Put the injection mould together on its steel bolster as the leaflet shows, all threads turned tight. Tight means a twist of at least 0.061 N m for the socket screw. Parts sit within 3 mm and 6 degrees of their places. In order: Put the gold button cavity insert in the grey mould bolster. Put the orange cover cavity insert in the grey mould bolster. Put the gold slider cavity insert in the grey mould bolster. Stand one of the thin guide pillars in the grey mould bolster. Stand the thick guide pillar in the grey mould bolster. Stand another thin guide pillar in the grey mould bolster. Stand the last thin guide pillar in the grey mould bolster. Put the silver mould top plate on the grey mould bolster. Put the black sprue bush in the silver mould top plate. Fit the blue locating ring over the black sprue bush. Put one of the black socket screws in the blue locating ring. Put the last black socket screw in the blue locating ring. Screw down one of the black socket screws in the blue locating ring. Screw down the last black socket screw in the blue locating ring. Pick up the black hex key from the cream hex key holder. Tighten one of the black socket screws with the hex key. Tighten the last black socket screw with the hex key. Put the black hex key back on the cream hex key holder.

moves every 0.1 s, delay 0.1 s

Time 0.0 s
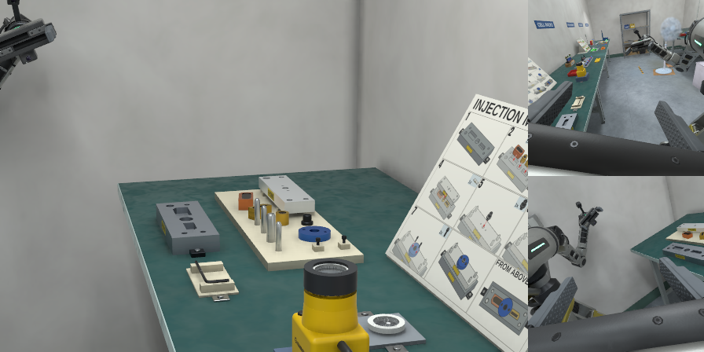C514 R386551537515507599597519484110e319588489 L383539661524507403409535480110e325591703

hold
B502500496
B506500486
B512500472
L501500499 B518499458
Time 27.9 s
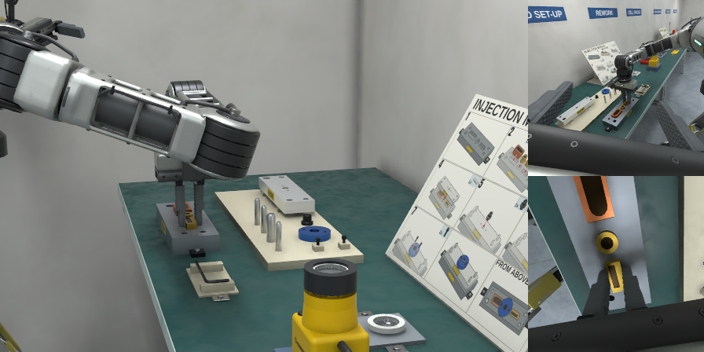C514 R467611608500600500597500524017e485561539 L399539675576507435437535431110e327591676

hold
R500500500
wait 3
R500500500500500500510
hold
hold
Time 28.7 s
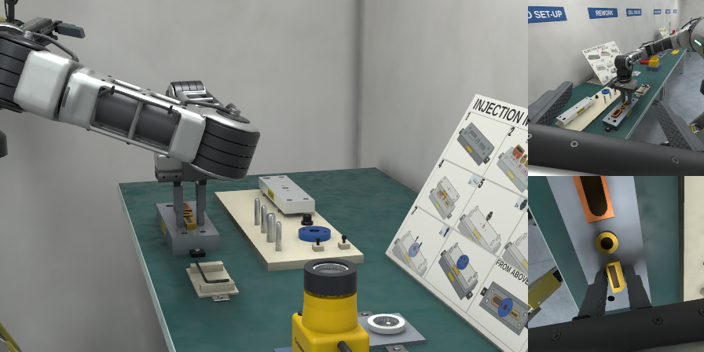C514 R467611608500600500597500524027e485561539 L399539675576507435437535431110e327591676

hold
R500499500
R501493499501500500500
R504485497503501501500
R515481492511505503500
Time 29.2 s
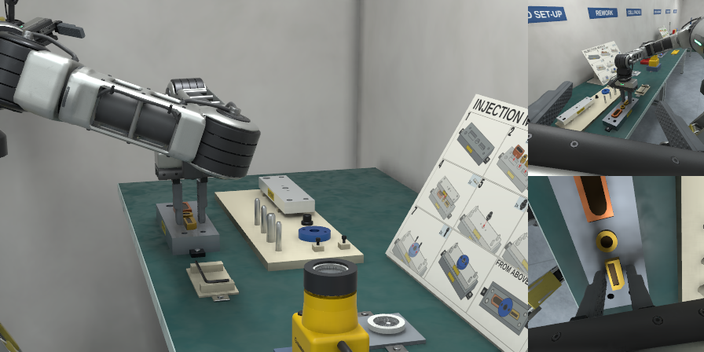C514 R467609608500600501597500524027e486561538 L399539675576507435437535431110e327591676

R527480486520509504500
R535484481527512504500
R540487479530513504500
R543490478532513502500
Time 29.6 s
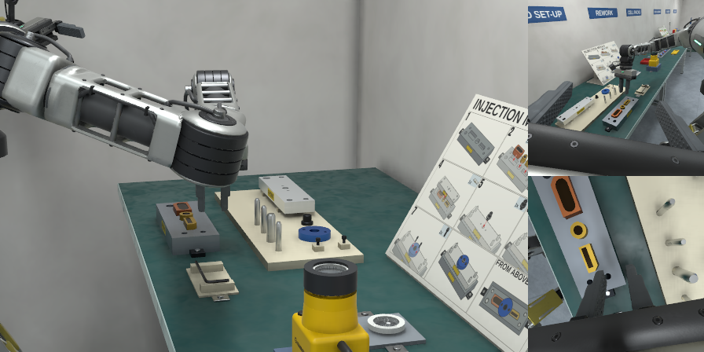C514 R479601602497595532599500510027e482558516 L399539675576507435437535431110e327591676

R544491477532514500500
R542493478530513499500
R540496480527512498500
R531501485521510497500
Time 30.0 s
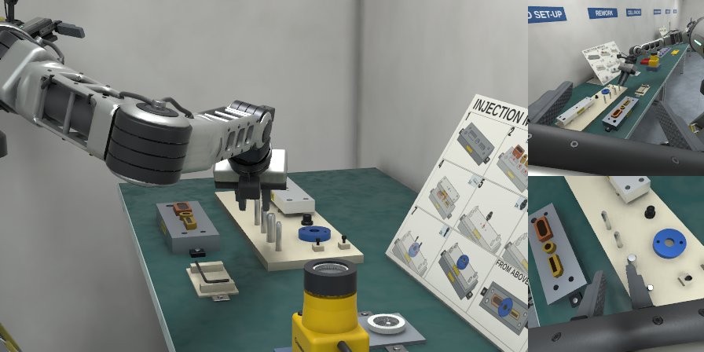C514 R497598592506571570600501491027e467551489 L398539675576507435437535431110e327591676

R521504489513507497500
R510503495507503498500
R503502499
R500501500
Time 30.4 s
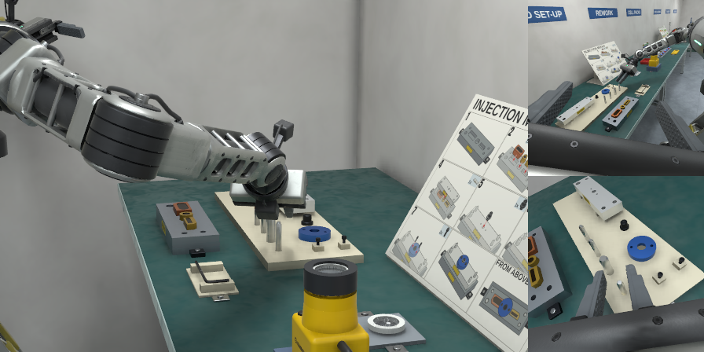C514 R505599588514557581599500483027e462548484 L399539675576507435437535431110e327591676

hold
R500501500
R500507500
R500513500
R500516500
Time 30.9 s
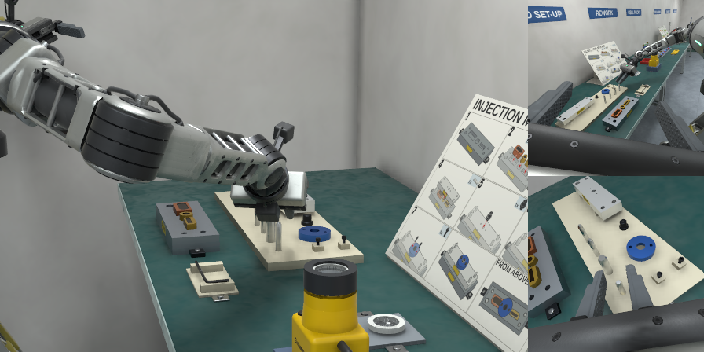C514 R505600588514557581599500483027e462549484 L399539675576507435437535431110e327591676

R500515500
R500510500
R500504500
hold
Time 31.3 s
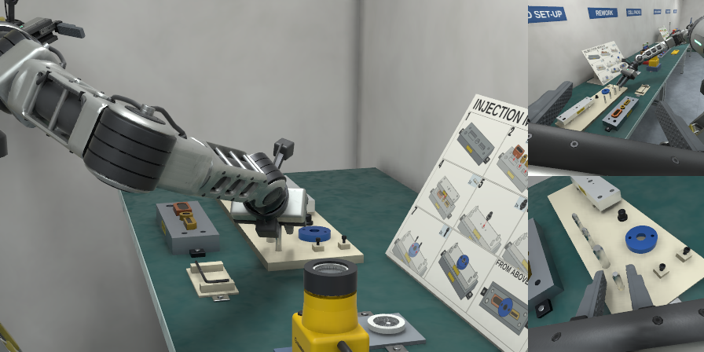C514 R505606588514557581599500483027e462551485 L399539675576507435437535431110e327591676

R500500500500500500473
hold
hold
hold
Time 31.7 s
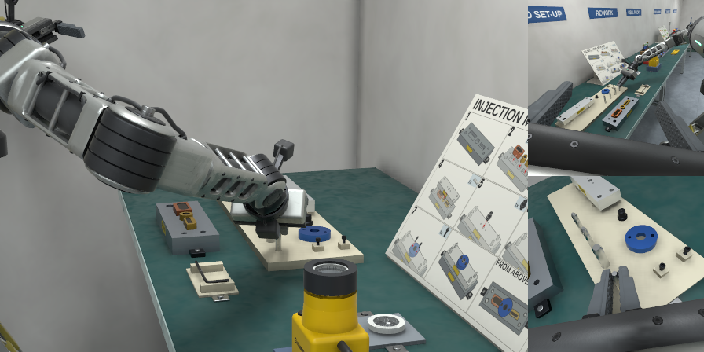C514 R505607588514557581599500483009e462551485 L399539675576507435437535431110e327591676

R500499500
R499492500
R496483502
R483479507500497500500
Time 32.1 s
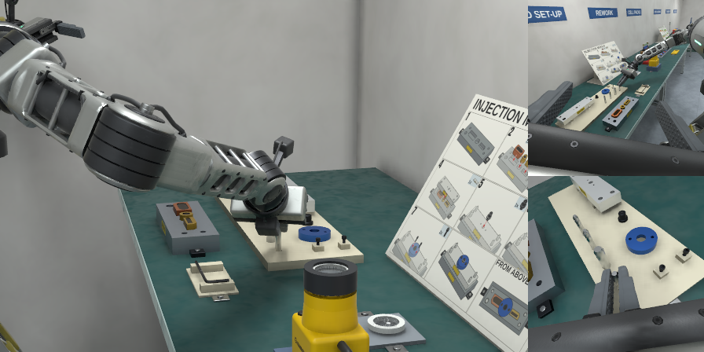C514 R505604588514557581599500483009e462551485 L399539675576507435437535431110e327591676

R468480514500494500500
R457485518500492500500
R452490520500491500500
R452496520500491500500
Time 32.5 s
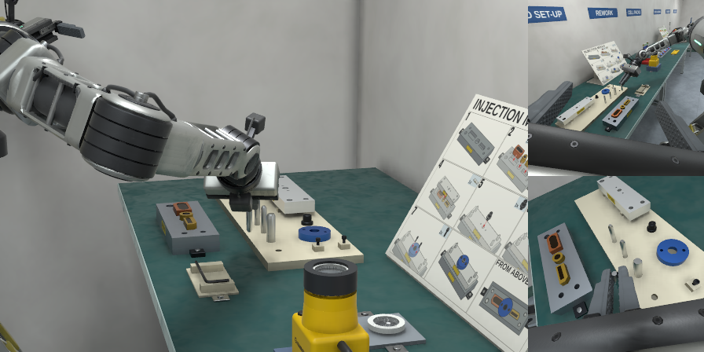C514 R490597594507557582600500492009e461548484 L399539675576507435437535431110e327591676

R457500518500491500500
R469505513500494501500
R481508508500496501500
R491507504
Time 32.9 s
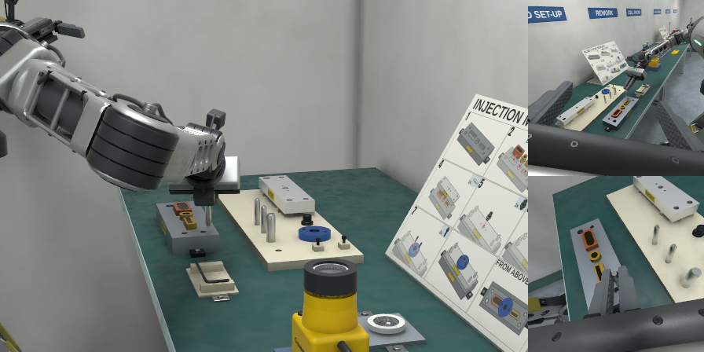C514 R474598601498558582600500502009e463551486 L399539675576507435437535431110e327591676

hold
R500500500
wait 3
R500501500
R500503500
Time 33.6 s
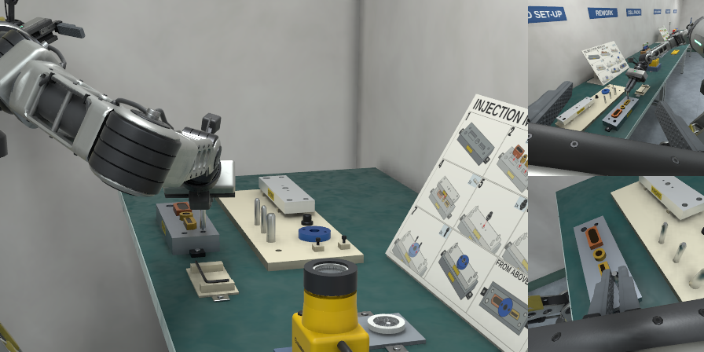C514 R473599601497558582600500504009e463552487 L399539675576507435437535431110e327591676

R500505500
R500506500
R500506500
R500506500
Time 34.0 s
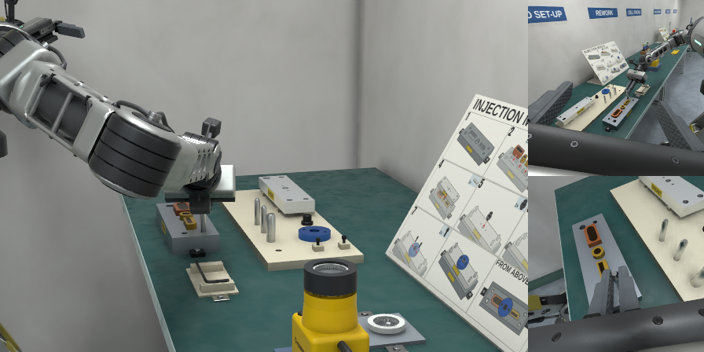C514 R473601601497557582600500504009e463553487 L399539675576507435437535431110e327591676

R500506500
R500506500
R500506500
R500506500e502499501
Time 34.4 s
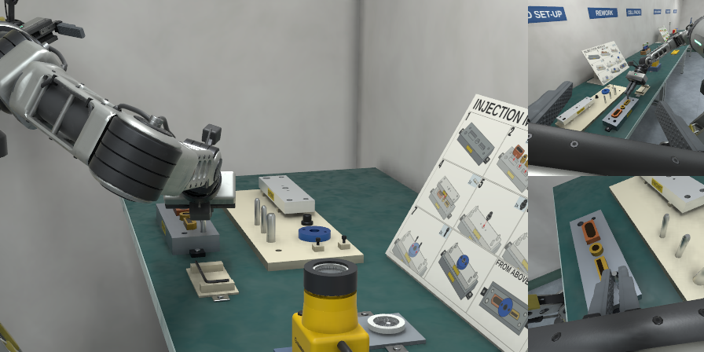C514 R473603601497558582600500504009e463554487 L399539675576507435437535431110e327591676

R500504500
hold
R500501499
hold
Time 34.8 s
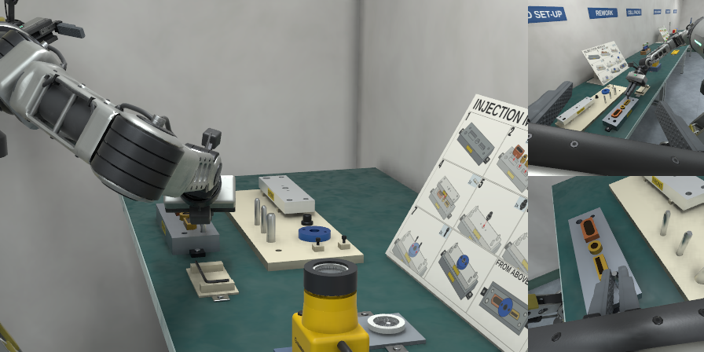C514 R473605601497557582600500504009e464554488 L399539675576507435437535431110e327591676

hold
R500501500500500500510
hold
hold
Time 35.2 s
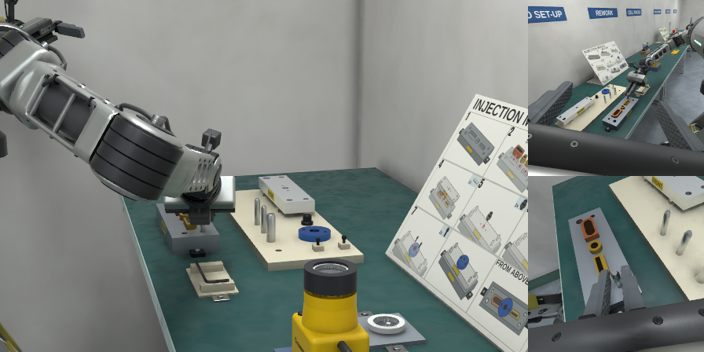C514 R473605601497557582600500503019e464554487 L399539675576507435437535431110e327591676

hold
R500495500
R500486500
R506481500500501500500
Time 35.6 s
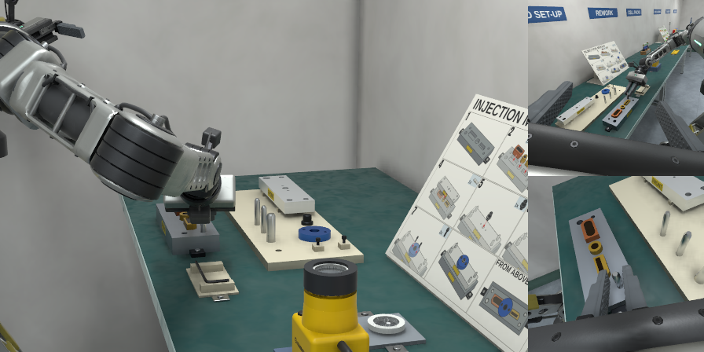C514 R473604601497557582600500503019e464554487 L399539675576507435437535431110e327591676

R516482499500503500500
R530486499500506500500
R542493498500509500500
R547498498500510500514
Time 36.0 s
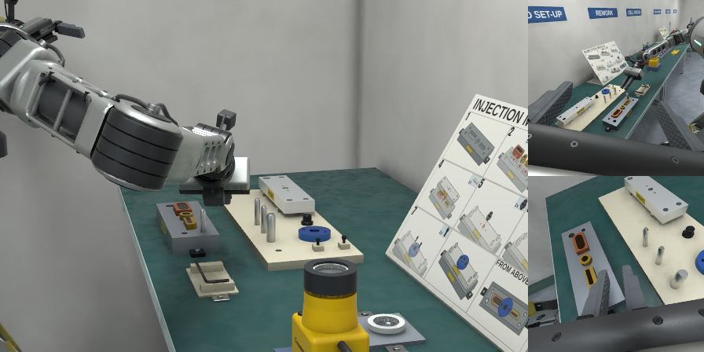C514 R482597601502557582600500497019e464551487 L399539675576507435437535431110e327591676

R545503498500510500500
R537505499500508500500
R525507499500505500500
R514505499500503499500
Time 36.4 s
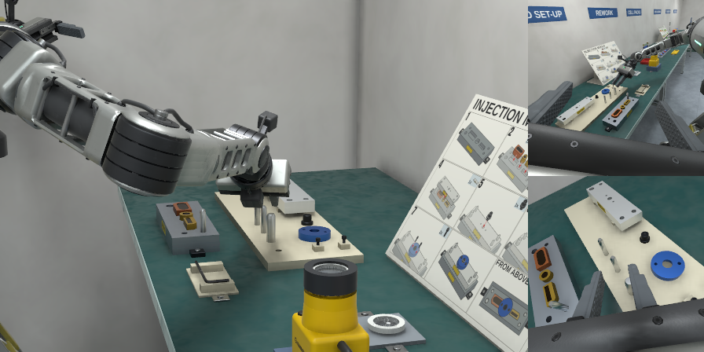C514 R500598600512557581599501484033e466553489 L399539675576507435437535431110e327591676

R505503499
hold
hold
R500500500
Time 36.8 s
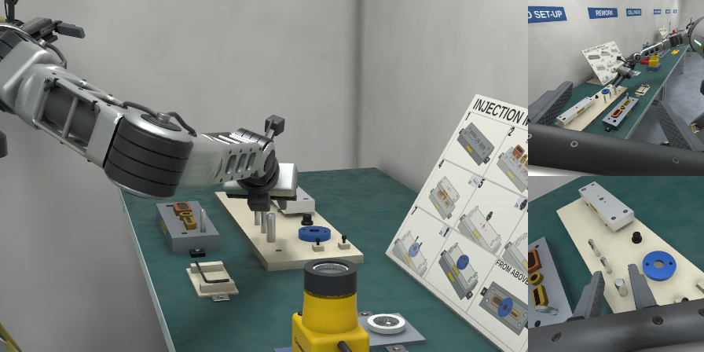C514 R502599600514557581598500483033e467554490 L399539675576507435437535431110e327591676

R501504500
R501511500
R500516500
R500516500
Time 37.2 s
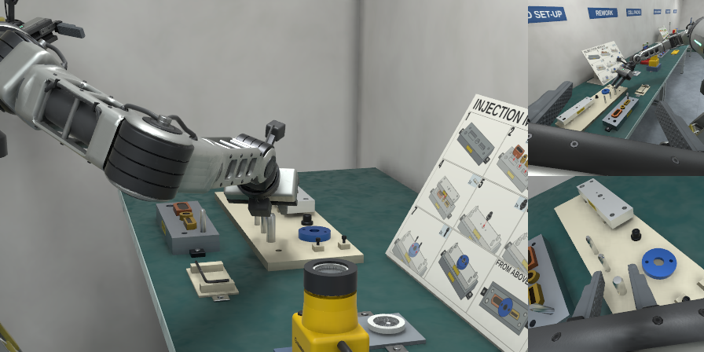C514 R502602600514557581598500483033e467555491 L399539675576507435437535431110e327591676

R500512500
R500506500
hold
hold
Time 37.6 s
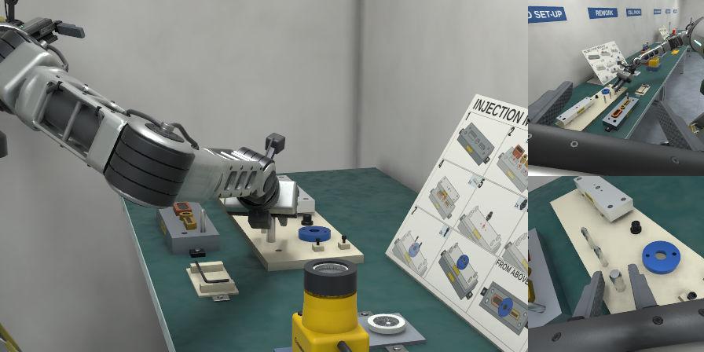C514 R502606600514557581598500483033e467557491 L399539675576507435437535431110e327591676

R500500500500500500467
hold
hold
hold
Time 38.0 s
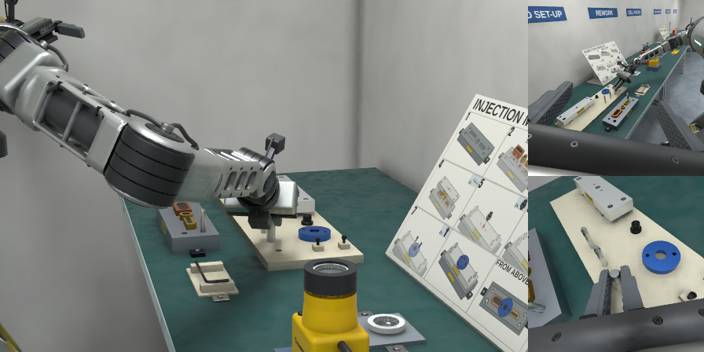C514 R502606600514557581598500483014e467557491 L399539675576507435437535431110e327591676

R500498501
R498490502
R494481506500498500500
R481478517500495500500
R469482528500492500500
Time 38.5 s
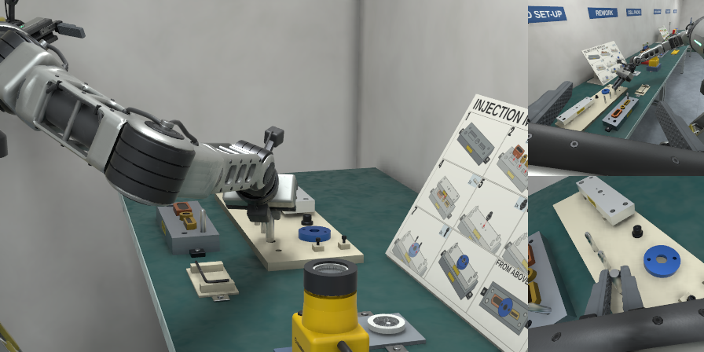C514 R501603601514557581599500484014e467556491 L399539675576507435437535431110e327591676

R461486535500490500500
R458489537500489501500e514513525
R456492538500489501500e515515529
R456494539500489500500e514518534
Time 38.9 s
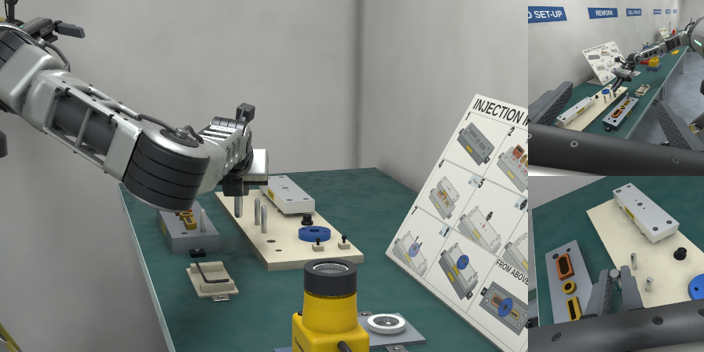C514 R485596615502558582600500497014e472561499 L399539675576507435437535431110e327591676

R456497538501489500500e512520537
R457498538501489500500
R459502535500490500500
R464505532500491500500
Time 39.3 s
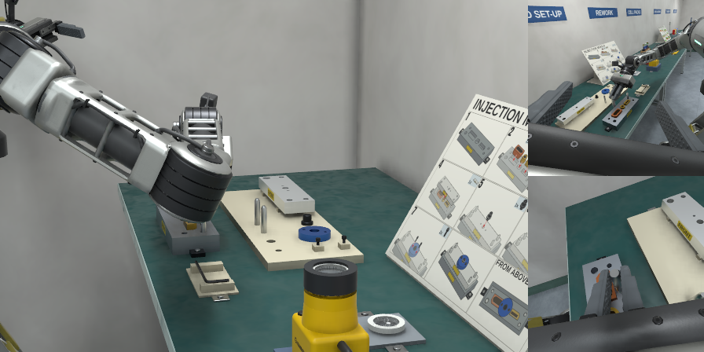C514 R466595631489557581599500514014e477569515 L399540675576507435437535431110e327591676

R474509522500493500500
R485511513500496500500
R494508505
hold
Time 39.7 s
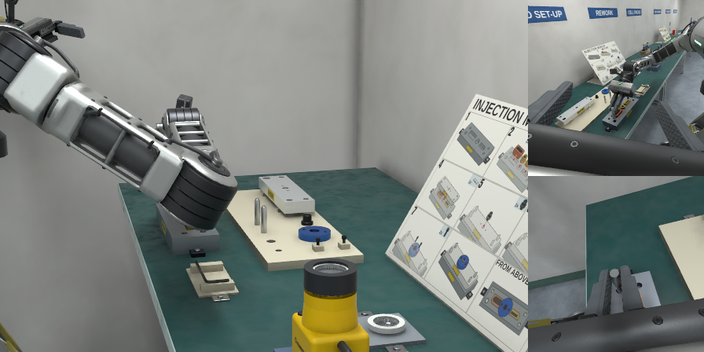C514 R455598642480558579597500524014e477575527 L399539675576507435437535431110e327591676

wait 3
R500500500
hold
R500502499
R500504499
R500506500
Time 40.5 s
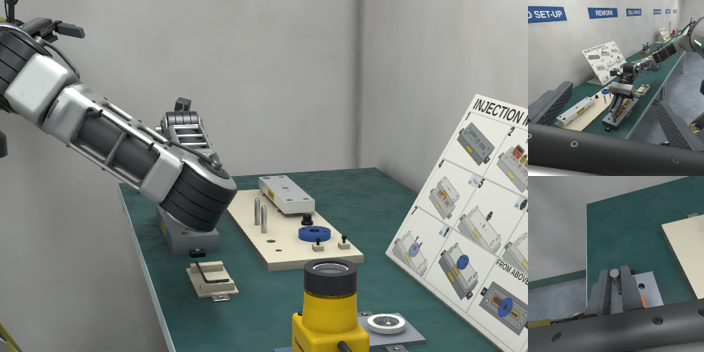C514 R454599642480557579597500524014e477576527 L399539675576507435437535431110e327591676

R500506500
R500506500
R500506499
R500506499
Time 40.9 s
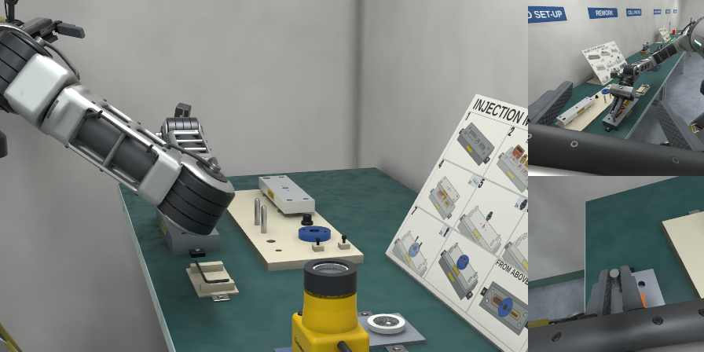C514 R454602642480557580597500524014e476577527 L399539675576507435437535431110e327591676

R500506500
R500506500
R500505500
R500503500
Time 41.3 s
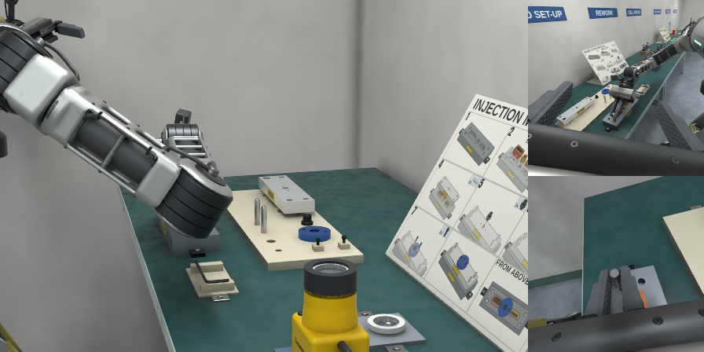C514 R454604642480557579597500524014e476578527 L399539675576507435437535431110e327591676

hold
hold
R500501500500500500510
hold
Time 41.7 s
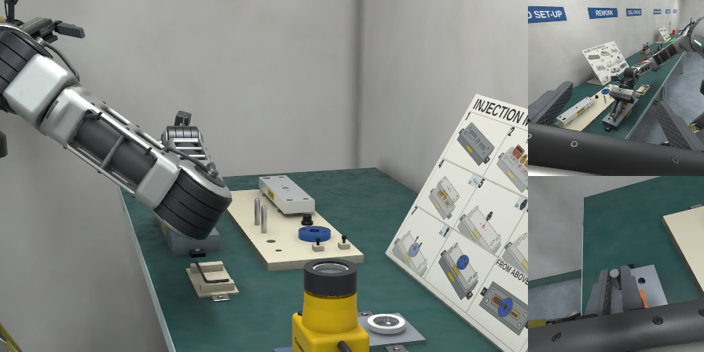C514 R454605642480557580597500524014e475578527 L399539675576507435437535431110e327591676

R500501500
R500500500
R500496500
R500488500
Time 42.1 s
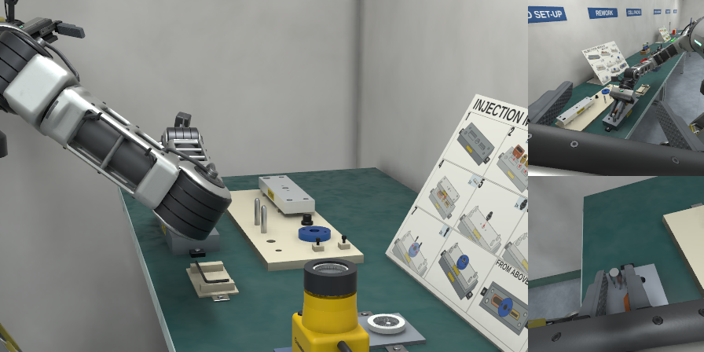C514 R454605642480557580597500524024e475578527 L399539675576507435437535431110e327591676

R504481498
R512479492500503500500
R523481484500506500500e504484482
R535487477500509500500e502481473
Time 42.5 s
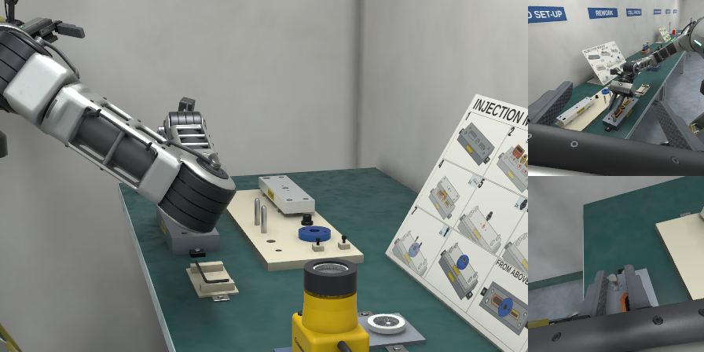C514 R458597639483557580598500521024e477575525 L399539675576507435437535431110e327591676

R542493473500512500504
R545497471500513500500
R545499470500512500500
R545502470500512500500
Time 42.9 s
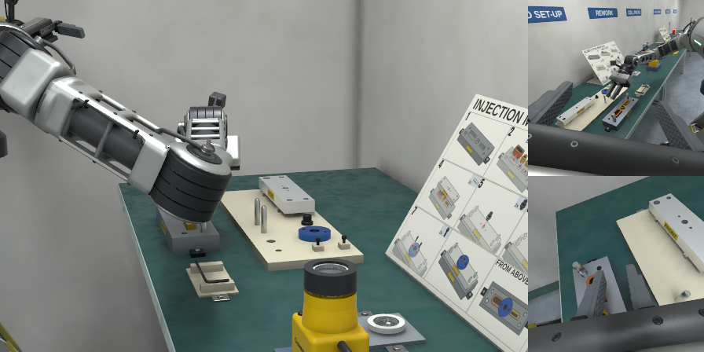C514 R476594628497557582600500504028e476568512 L399539675576507435437535431110e327591676

R544504471500512500500
R540506473500511500500
R533508477500509500500
R523510484500506500500
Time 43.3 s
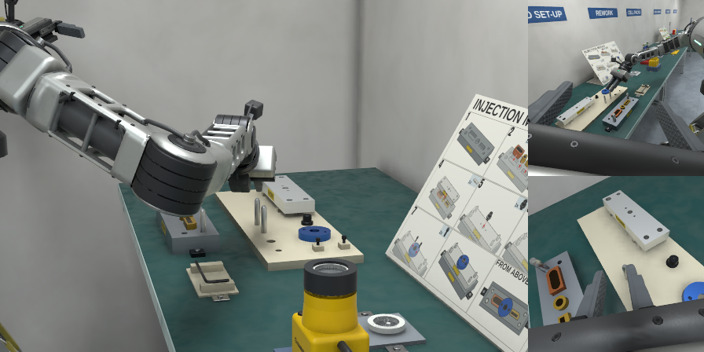C514 R494596616510557581599500487028e473563501 L399539675576507435437535431110e327591676

R514509491500504500500
R506505497
hold
hold
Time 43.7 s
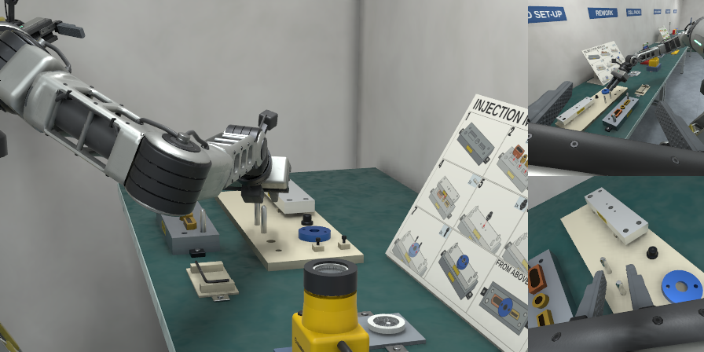C514 R499599612514557581598500482028e471562499 L399539675576507435437535431110e327591676

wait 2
R500507500
R500515500
R500518500
R500515500
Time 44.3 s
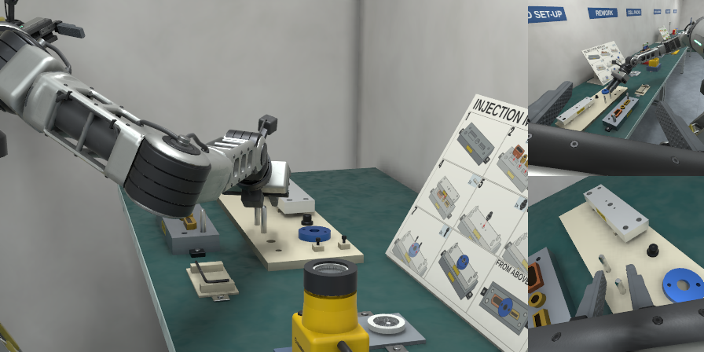C514 R499602612514557581598500483028e471563499 L399539675576507435437535431110e327591676

R500509500
hold
hold
R500500500499500500472
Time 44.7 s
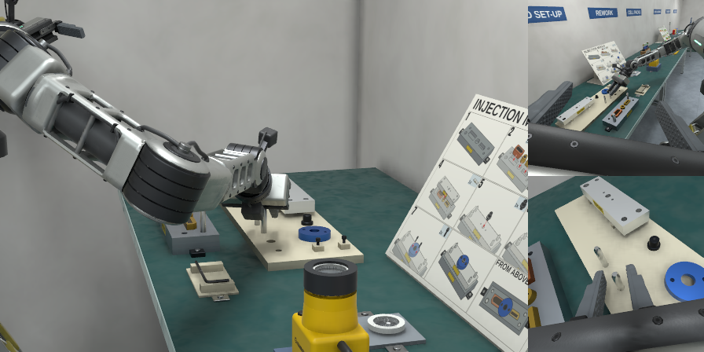C514 R499606612514557581598500483028e470565500 L399539675576507435437535431110e327591676

Re502496500
hold
hold
R500498499
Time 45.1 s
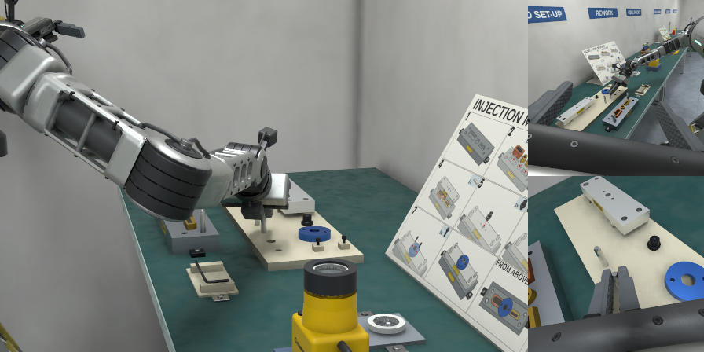C514 R499606613514558580598500483009e471564500 L399539675576507435437535431110e327591676

R500490499
R499480500
R495469499500498500500
R490460497501496500500
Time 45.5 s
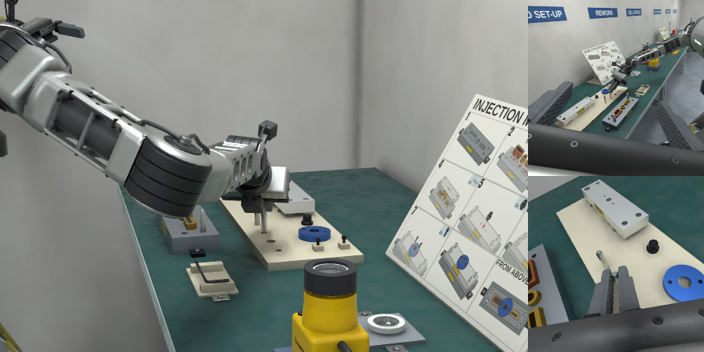C514 R499602612514558580598500483009e471562499 L399539675576507435437535431110e327591676

R480457493501493500500
R470461489500489500500
R460472485500485500500
R453486483500483500500
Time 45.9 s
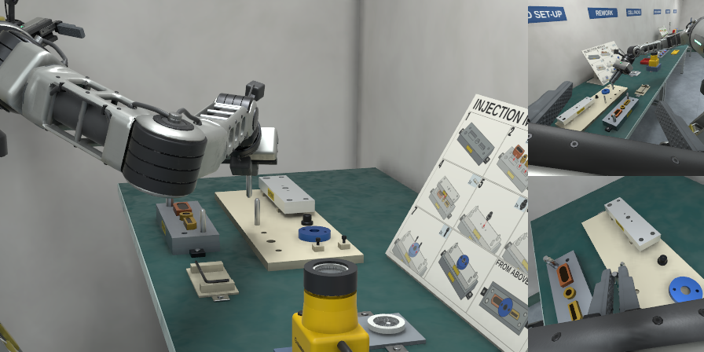C514 R491585609506558582600500492009e470554494 L399539675576507435437535431110e327591676

R452504482500483500500
R455519484500484500500
R466531488500488501500
R479535492500492501500
